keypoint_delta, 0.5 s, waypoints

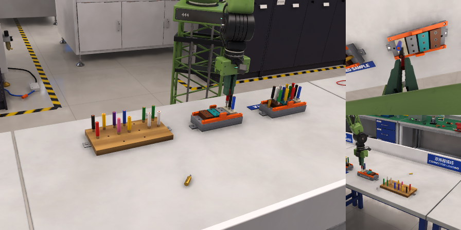R 224 491 1117, 0 100 0, -89 0 -45, 9. Base. Camera 583, 3 46 89, 100 -6 0

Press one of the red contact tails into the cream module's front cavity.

R500512500492501496508501504 B500500500
